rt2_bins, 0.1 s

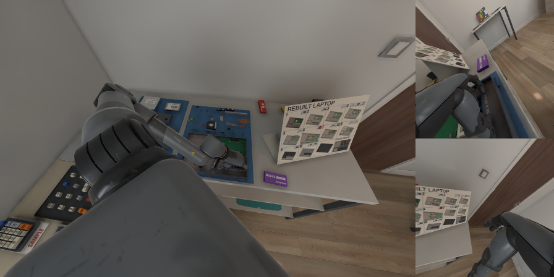R 580 -242 430, 0 0 -100, 100 0 0, 96, tips 17 -13 122, 29 106 123, 6 107 125, -18 107 121. L 376 169 18, 2 -2 -100, -75 67 -3, 28, tips 17 -16 107, 27 -78 109, 6 -44 75, -13 -40 67. Base. Head 48 55. Camera 98 53 662, 39 43 -82, 74 -68 0

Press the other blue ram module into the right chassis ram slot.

0 128 128 128 128 128 128 0 128 128 128 128 128 128 128 128 128 128 128 128 128 128 128 128 128 128 177 128 128 128 128 128 128 128 128 128 128 128 128 128 128 128 128 128
